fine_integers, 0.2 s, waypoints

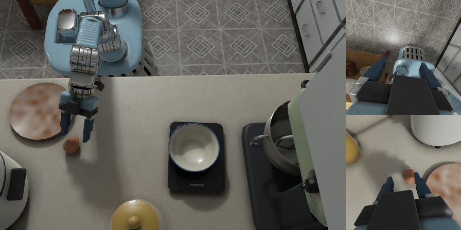R 35 -786 995, -22 -67 -71, -94 34 -2, 57. L 424 202 945, 0 0 -100, 0 -100 0, 94. Camera 264 -1136 1887, 6 41 -91, 100 -5 4
3495,-78571,99526,14029,-20109,5997,5748,42446,20161,94526,-31408,1,18,9400

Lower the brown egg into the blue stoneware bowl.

1962,-78844,99631,13663,-20374,5549,5748,42452,20196,94526,-31413,-1,-1,9400
